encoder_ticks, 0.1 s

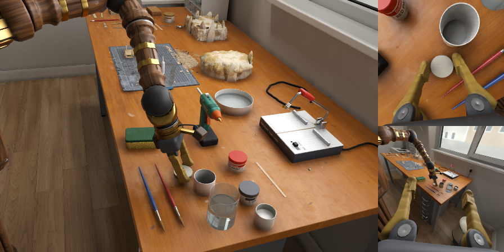R joints 138 43 19 117 55 -53 43, 421 -102 319, 6 100 -7, 99 -7 -8, 100. L joints 114 68 32 113 57 45 77, 440 416 21, 34 11 -93, 30 -95 0, 49. Torso joints 349. Camera 714 -181 608, -34 75 -57, 89 45 6
3616,2535,2269,3375,2671,1442,2534,100,3348,2822,2411,3332,2701,2565,2927,49,349

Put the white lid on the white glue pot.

3615,2535,2269,3374,2671,1442,2534,100,3446,2852,2425,3357,2785,2639,2850,43,349
